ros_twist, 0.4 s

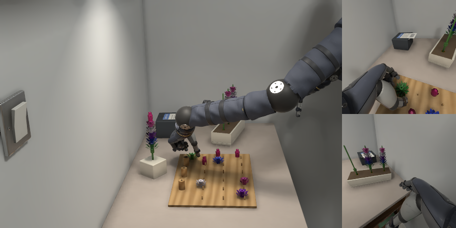R 335 -147 104, 34 37 -86, 78 -63 3, 96, tips 15 -12 123, 21 106 124, 4 106 125, -13 107 122, -28 104 102. L 620 213 42, -23 -36 -91, -85 53 0, 34, tips 15 -13 124, 15 -81 126, 6 -44 74, -10 -40 66, -21 -39 59. Camera 115 1601 652, 36 -88 -30, -93 -37 -5

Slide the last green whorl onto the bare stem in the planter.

right_twist: {linear: {x: 0.000, y: 0.000, z: 0.000}, angular: {x: 0.00, y: 0.00, z: 0.00}}
right_gripper: {position: 0.096}
right_thumb: {thumb_x: 0.000, thumb_y: 0.000, thumb_z: 0.000}
right_index: {index_x: 0.000, index_y: 0.000, index_z: 0.000}
right_middle: {middle_x: 0.000, middle_y: 0.000, middle_z: 0.000}
right_ring: {ring_x: 0.000, ring_y: 0.000, ring_z: 0.000}
right_little: {little_x: 0.000, little_y: 0.000, little_z: 0.000}
left_twist: {linear: {x: 0.001, y: -0.002, z: -0.034}, angular: {x: 0.00, y: 0.00, z: 0.00}}
left_gripper: {position: 0.034}
left_thumb: {thumb_x: 0.000, thumb_y: 0.000, thumb_z: 0.000}
left_index: {index_x: 0.000, index_y: 0.000, index_z: 0.000}
left_middle: {middle_x: 0.000, middle_y: 0.000, middle_z: 0.000}
left_ring: {ring_x: 0.000, ring_y: 0.000, ring_z: 0.000}
left_little: {little_x: 0.000, little_y: 0.000, little_z: 0.000}
